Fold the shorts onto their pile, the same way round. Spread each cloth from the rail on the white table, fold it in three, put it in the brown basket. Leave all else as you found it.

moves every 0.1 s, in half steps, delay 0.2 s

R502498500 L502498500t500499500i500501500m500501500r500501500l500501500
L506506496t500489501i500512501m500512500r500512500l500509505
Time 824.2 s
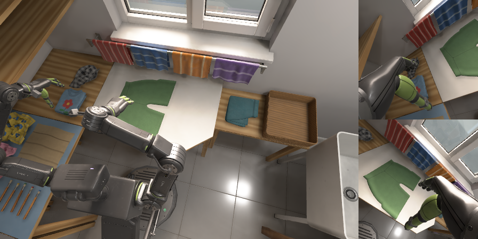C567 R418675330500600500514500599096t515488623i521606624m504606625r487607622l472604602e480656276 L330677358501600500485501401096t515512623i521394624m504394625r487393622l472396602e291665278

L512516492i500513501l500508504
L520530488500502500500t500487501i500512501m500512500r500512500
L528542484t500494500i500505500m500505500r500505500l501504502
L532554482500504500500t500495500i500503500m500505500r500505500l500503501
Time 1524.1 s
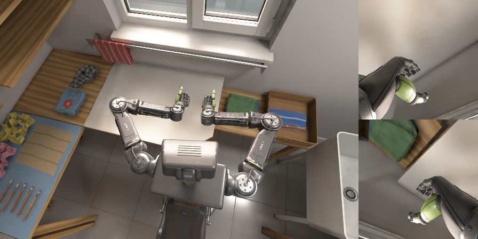C567 R522732387518497598500600503060t515509624i521584626m504584625r487585621l472587609e577700330 L475731395518497598500400497060t515491624i521416625m504416625r487415621l473414609e393697349

B503563524
B503564524
B503565524
B503565524
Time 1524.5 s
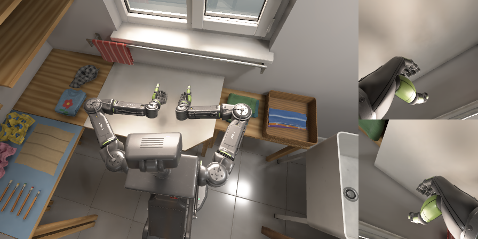C567 R485732395511497599500600503060t515509624i521584626m504584625r487585621l472587609e545700342 L437731400511497599500400497060t515491624i521416625m504416625r487415621l473414609e359697348

B502563524
B502560523
B502556522
B502553520
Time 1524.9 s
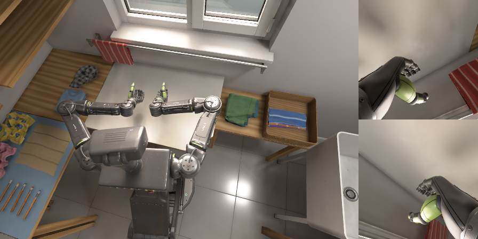C567 R447733401503497600500600503060t515509624i521584626m504584625r487585621l472587609e511700352 L399732402503497600500400497060t515491624i521416625m504416625r487415621l473414609e326697344

B502548518
B502543516
B502537514
B502531512
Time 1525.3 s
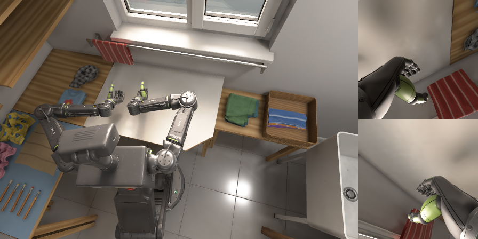C567 R417732403497497600500600503060t515509624i521584626m504584625r487585621l472587609e485700358 L369731401497497600500400497060t515491624i521416625m504416625r487415621l473414609e300697339

B502524509
B501517506
B500510503
hold
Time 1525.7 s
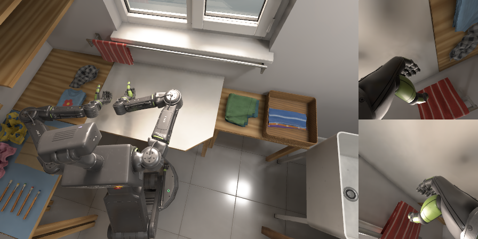C567 R400732403494497600500600503060t515509624i521584626m504584625r487585621l472587609e471700360 L352731400494497600501400497060t515491624i521416625m504416625r487415621l473414609e287697337

hold
hold
hold
hold
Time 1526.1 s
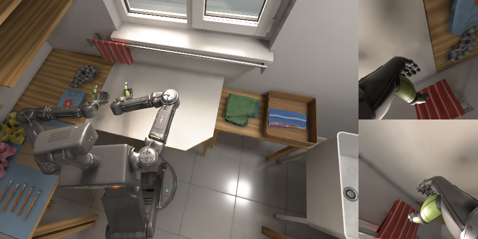C567 R399732403494497600499600503060t515509624i521584626m504584625r487585621l472587609e470700360 L351731400494497600501400497060t515491624i521416625m504416625r487415621l473414609e286697337

hold
hold
hold
R497500504502502500500 L496500507502502500500
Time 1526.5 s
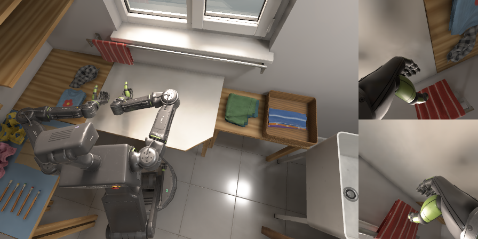C567 R398733403494497600499600503060t515509624i521584626m504584625r487585621l472587609e470700360 L350731400494497600501400497060t515491624i521416625m504416625r487415621l473414609e286697336

R492502511506504499500 L492502519506506499500
R487504516510506500500 L485504532510510500500
R483506521512508500500 L482506539512512500500
R482508527515510499500 L480508547515514499500
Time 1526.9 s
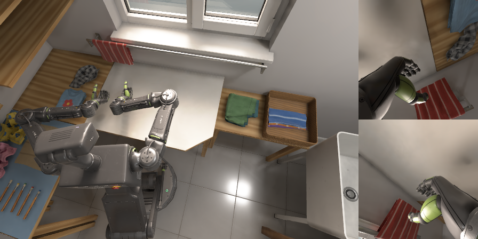C567 R397733405496494600500600506060t515509624i521584626m504584625r487585621l472587609e468701361 L349732403497494600500400494060t515491624i521416625m504416625r487415621l473414609e285698335

R481510531516510499500 L481508553517516497500
R481508533516510499500 L480508555516516499500
R483508533516510499500 L480508555516516499500
R483510533516510499500 L482510556516516499500
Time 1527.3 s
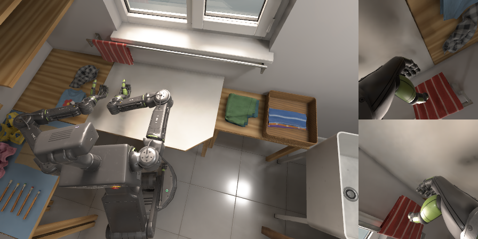C567 R393735413505481598501598519060t515509624i521584626m504584625r487585621l472587609e458705362 L344734416508481598498402481060t515491624i521416625m504416625r487415621l473414609e280702330

R484510536516510499500 L484510558517516497500
R486510538516510499500 L486510558517516495500
R486512540517510497500 L488512559517516495500
R486512540519510498500 L490512559517514495500
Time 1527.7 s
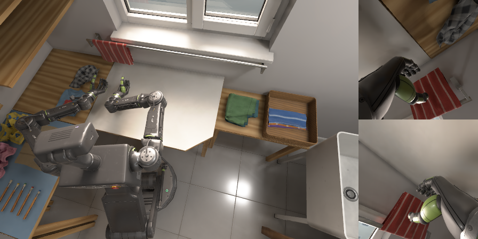C567 R389737420511470595504595530060t515509624i521584626m504584625r487585621l472587609e451707363 L341735428517470594494405470060t515491624i521416625m504416625r487415621l473414609e279706329

R488510540519508498500 L490510557517514495500
R490510539517508497500 L493510554517514495500
R491508535513508497500 L496510548515512497500
R495506525511506498500e468528489 L497506536511510498500
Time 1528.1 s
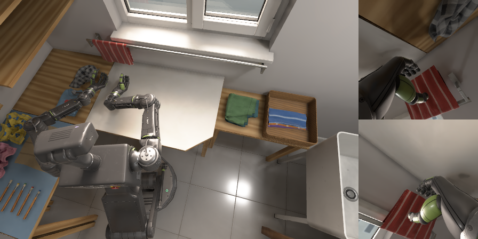C567 R386739431518455587509589544060t515509624i521584626m504584625r487585621l472587609e438713361 L338738442527455585486411457060t515491624i521416625m504416625r487415621l473414609e283718330

R496504518508504500500e478528489 L497504524507506497500
R500502508 L500502512
L502498502502502500500
hold
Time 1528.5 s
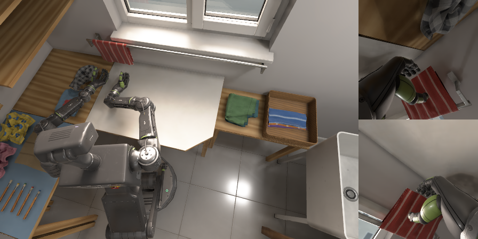C567 R384741435521450584512586549060t515509624i521584626m504584625r487585621l472587609e433718359 L337740448530450581482413453060t515491624i521416625m504416625r487415621l473414609e287727331

L502498498500500500500
hold
R504500503 L504498503500498500500
R506500509e501512496 L504498509500496500500
R509502514e501516496 L507500516500494500500
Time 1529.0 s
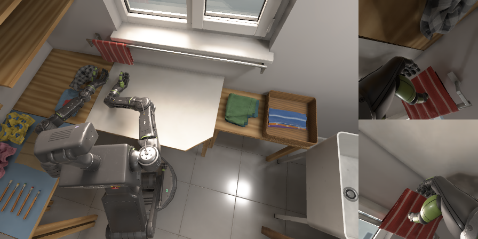C567 R385741435521450584512587549060t515509624i521584626m504584625r487585621l472587609e433718359 L337740448531450581482413453060t515491624i521416625m504416625r487415621l473414609e288727331

R512504519e501516496 L510500520500494500500
R512504523e501518494 L511502525500492500500
R511502525e500522492 L510502529500490500500
R513502527e498520491 L510500529500490500500
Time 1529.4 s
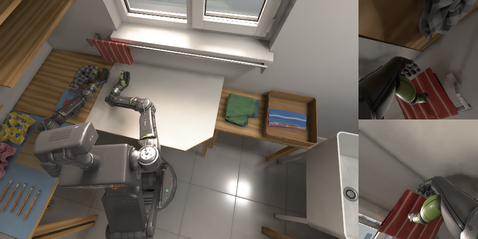C567 R386742439521450584512587549060t515509624i521584626m504584625r487585621l472587609e434721359 L338741453527450582484413452060t515491624i521416625m504416625r487415621l473414609e293728335

R513502527e493516493 L510498529500492500500
R511500527498498498500e491508496 L510498529500492500500
R509498526 L508498528500494500500
R511496527500500500500 L508498528500496500500
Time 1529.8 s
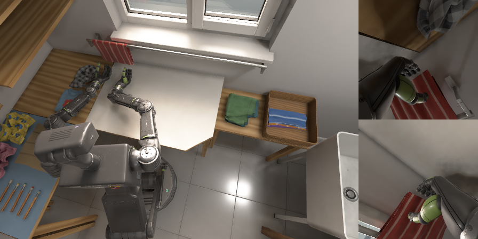C567 R388743446521450584512587549060t515509624i521584626m504584625r487585621l472587609e433725357 L340742460521450584487414451060t515491624i521416625m504416625r487415621l473414609e300728340

R509496526 L510498529500496500500
R507496526 L511496527500496500500
R509496524 L510496522
R507496516 L507496518500498502500
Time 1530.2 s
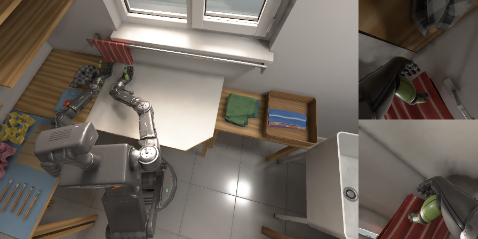C567 R390743453521450584512587548060t515509624i521584626m504584625r487585621l472587609e429724356 L341742467518450584489414451060t515491624i521416625m504416625r487415621l473414609e309729344

R506498509 L504496511
R503498505 L503496505500498500500
hold
R503496496
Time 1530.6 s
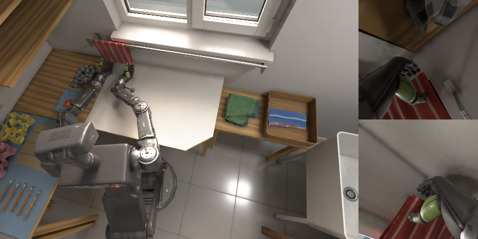C567 R391743457520450584512587548060t515509624i521584626m504584625r487585621l472587609e426723356 L342742470518450585490413451060t515491624i521416625m504416625r487415621l473414609e313729346

hold
hold
hold
hold
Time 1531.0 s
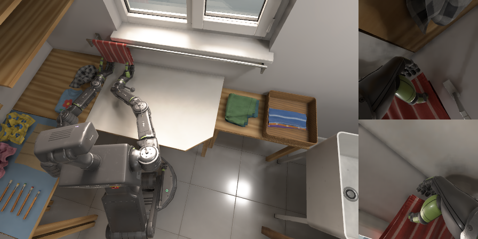C567 R391743457520450584512587548060t515509624i521584626m504584625r487585621l472587609e426723356 L342742471517450585490413451060t515491624i521416625m504416625r487415621l473414609e313729346

L501494494
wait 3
Rt500506500i500496500m500495500r500495500l500494500 Lt500494500i500505500m500505500r500505500l500505500
hold
Ri500496500m500495500r500495500l500495500 L503494496i500505500m500505500r500505500l500505500
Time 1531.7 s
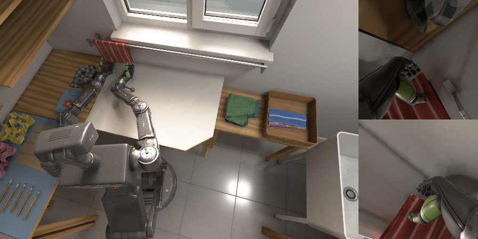C567 R391743457520450584512587548060t515509624i521584626m504584625r487585621l472587609e426723356 L342742470517450585490413451060t515491624i521416625m504416625r487415621l473414609e313729346

Rt500504500i500495500m500495500r500495500l500495500 Lt500496500i500505500m500505500r500505500l500505500
Rt500504500i500495500m500495500r500495500l500494500 Lt500496500i500505500m500505500r500505500l500505500
Ri500495500m500495500r500495500 Li500505500m500505500r500505500l500505500
Rt500504500i500495500m500495500r500495500l500495500 Lt500496500i500505500m500505500r500505500l500505500
